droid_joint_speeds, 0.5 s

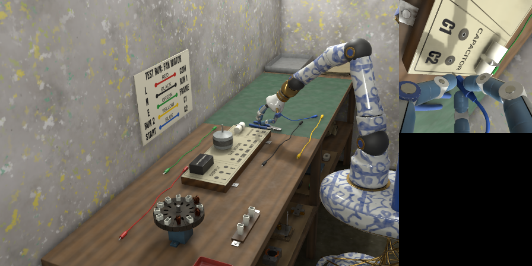R joints 47 15 20 115 45 21 -66, 566 -188 95, 65 3 -76, 76 -2 65, 13, tips 0 -21 146, 11 0 143, -11 0 143. Torso joints 404. Base. Camera -46 1562 866, 43 -80 -41, -89 -45 -6

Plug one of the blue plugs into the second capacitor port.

[0.00, 0.04, 0.02, -0.01, 0.02, -0.03, -0.04, 0.92, 0.000, 0.000, 0.000, 0.000, 0.000, 0.000, 0.000, 0.000, 0.000, 0.000, 0.000, 0.000, 0.000]
